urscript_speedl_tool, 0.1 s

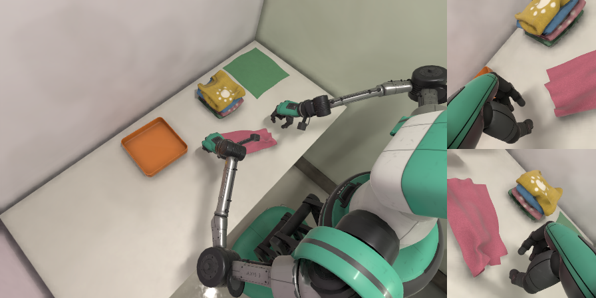R 322 902 607, 1 100 1, -82 0 57, 16, tips 15 25 124, 15 68 125, 6 43 74, -10 40 66, -21 40 59. L 62 908 464, 1 100 -1, 50 -2 -87, 13, tips 15 -27 124, 15 -67 125, 6 -44 74, -10 -40 66, -21 -39 59. Base. Camera 992, 9 88 46, 100 -10 0

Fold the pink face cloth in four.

speedl(in_tool([0.013, 0.032, 0.015, 0.01, 0.07, -0.65]), a=5) # right
rq_move(214) # right
set_thumb([0.000, 0.000, 0.000]) # right
set_index([0.000, 0.000, 0.000]) # right
set_middle([0.000, 0.000, 0.000]) # right
set_ring([0.000, 0.000, 0.000]) # right
set_little([0.000, 0.000, 0.000]) # right
speedl(in_tool([0.027, -0.023, 0.015, -0.04, 0.01, 0.06]), a=5) # left
rq_move(219) # left
set_thumb([0.000, 0.000, 0.000]) # left
set_index([0.000, 0.000, 0.000]) # left
set_middle([0.000, 0.000, 0.000]) # left
set_ring([0.000, 0.000, 0.000]) # left
set_little([0.000, 0.000, 0.000]) # left
set_base([0.000, 0.000, 0.00])
